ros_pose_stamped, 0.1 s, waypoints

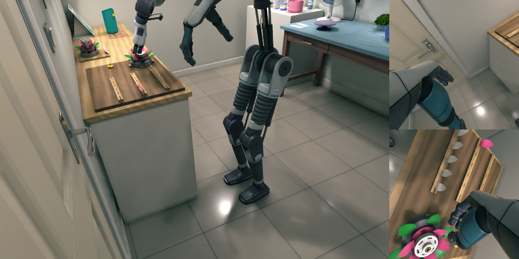R 481 -485 954, 13 -74 -66, 47 63 -62, 15, tips 21 40 153, 34 76 154, 9 76 155. L 417 350 1149, -29 0 -96, -96 0 29, 119, tips 22 14 152, 30 -130 154, 6 -130 154. Base. Camera 780 1089 1398, -30 -77 -56, -91 41 -7
right_pose: {position: {x: 0.4805, y: -0.4849, z: 0.9541}, orientation: {x: 0.195, y: 0.889, z: -0.381, w: 0.159}}
right_gripper: {position: 0.0151}
right_thumb: {thumb_x: 0.0214, thumb_y: 0.0403, thumb_z: 0.1531}
right_index: {index_x: 0.0338, index_y: 0.0758, index_z: 0.1543}
right_middle: {middle_x: 0.0093, middle_y: 0.0758, middle_z: 0.1546}
left_pose: {position: {x: 0.4174, y: 0.3500, z: 1.1485}, orientation: {x: 0.698, y: -0.700, z: -0.104, w: 0.106}}
left_gripper: {position: 0.1190}
left_thumb: {thumb_x: 0.0215, thumb_y: 0.0136, thumb_z: 0.1519}
left_index: {index_x: 0.0299, index_y: -0.1296, index_z: 0.1536}
left_middle: {middle_x: 0.0058, middle_y: -0.1301, middle_z: 0.1545}
base: {forward: 0.0000, left: 0.0000, turn_left: 0.000}

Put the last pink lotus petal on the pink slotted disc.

right_pose: {position: {x: 0.5156, y: -0.3821, z: 0.9776}, orientation: {x: 0.313, y: 0.851, z: -0.415, w: 0.082}}
right_thumb: {thumb_x: 0.0214, thumb_y: 0.0402, thumb_z: 0.1532}
right_index: {index_x: 0.0338, index_y: 0.0756, index_z: 0.1543}
right_middle: {middle_x: 0.0093, middle_y: 0.0753, middle_z: 0.1538}
left_pose: {position: {x: 0.4186, y: 0.3503, z: 1.1474}, orientation: {x: 0.699, y: -0.701, z: -0.099, w: 0.104}}
base: {forward: 0.0003, left: 0.0003, turn_left: 0.000}
